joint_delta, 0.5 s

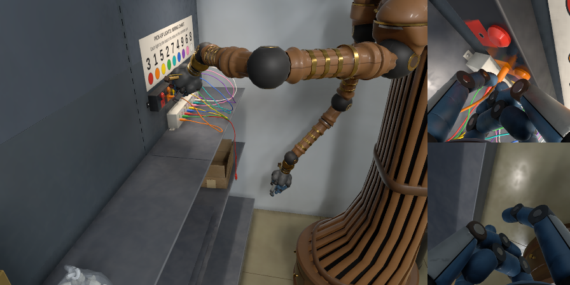R joints 89 28 -135 62 11 -31 -108, 442 -324 382, 30 -2 -95, -82 50 -27, 0, tips 0 28 137, 20 1 179, 0 -25 92, -20 0 178. L joints 42 96 -96 100 65 -47 -101, 870 91 1169, 62 -32 -71, 78 25 57, 0, tips 0 -28 137, 10 -6 178, 0 25 92, -11 -6 178. Torso joints 399. Base. Camera 380 1309 1641, 23 -85 -48, -97 -23 -5

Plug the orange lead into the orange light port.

R501500500501500500500500t500507485i500500500m500502513r500500500 L505501495517481500523500t500494488i488506493m500498513r515512491 B500500500
